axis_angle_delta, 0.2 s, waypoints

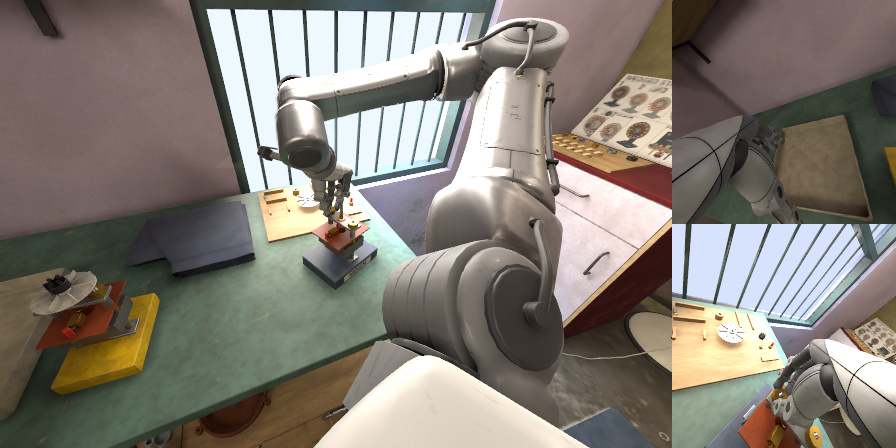R 407 -459 154, 1 -2 -100, 14 -99 2, 13, tips 16 36 134, 27 65 135, 6 66 135, -11 45 62. L 658 189 276, 0 0 -100, -100 0 0, 104, tips 9 10 133, 25 -112 135, 6 -113 135, -11 -113 131. Base. Head -54 38. Camera 105 -70 497, 46 -63 -62, -81 -59 0

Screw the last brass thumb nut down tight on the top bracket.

right position: 0.1 0.0 0.1; rotation: 0.00 0.01 -1.00 10.5; gripper: 0.0; thumb: 0.5 3.5 -1.6; index: -0.4 -1.6 -0.7; middle: 0.0 -1.6 -0.8; ring: 0.0 0.0 -0.1
left position: 0.0 0.0 0.0
